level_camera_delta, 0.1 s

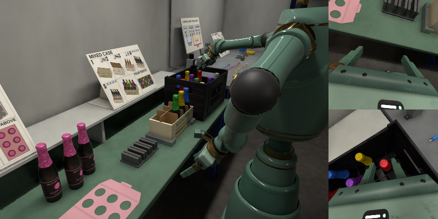R 257 355 1495, -42 77 49, 77 1 64, 46. L 104 526 661, -56 77 32, 49 -1 87, 110. Base. Camera 610, 0 41 91, 100 -1 0

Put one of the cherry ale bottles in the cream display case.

R495520506 L500500500
